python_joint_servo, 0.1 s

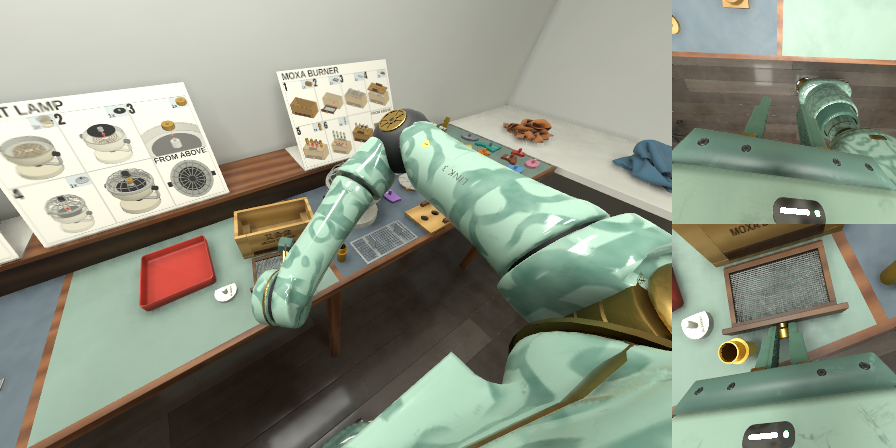R joints 105 15 -125 122 75 -98 162, 454 -86 30, 56 -12 -82, -22 -98 0, 14. L joints 1 118 19 122 147 -100 56, 385 365 260, 0 2 -100, -20 -98 -2, 38. Torso joints 267. Base. Head -32 45. Camera 165 -43 505, 61 -37 -70, -52 -85 0
right.servo_j([1.831, 0.266, -2.175, 2.132, 1.303, -1.705, 2.835])
right.gripper.move(0.014)
left.servo_j([0.015, 2.056, 0.335, 2.123, 2.574, -1.740, 0.977])
left.gripper.move(0.038)
torso.move(0.267)
base.move(0.000, 0.000, 0.000)
head.move(-0.551, 0.780)

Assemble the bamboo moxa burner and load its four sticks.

right.servo_j([1.819, 0.279, -2.165, 2.124, 1.300, -1.715, 2.823])
right.gripper.move(0.000)
left.servo_j([0.013, 2.057, 0.336, 2.124, 2.573, -1.739, 0.977])
head.move(-0.549, 0.780)
